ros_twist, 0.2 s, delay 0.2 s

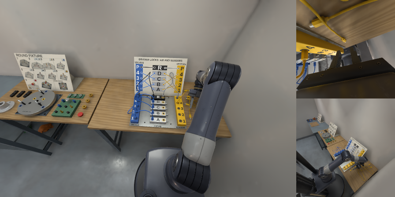R 433 -135 72, -72 19 -67, -27 -96 1, 30. Base. Camera 18 157 662, 63 4 -78, 6 -100 0

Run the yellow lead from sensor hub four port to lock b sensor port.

twist: {linear: {x: -0.057, y: 0.022, z: -0.078}, angular: {x: 0.00, y: 0.01, z: 0.32}}
gripper: {position: 0.026}
cmd_vel: {linear: {x: 0.000, y: 0.000}, angular: {z: 0.00}}
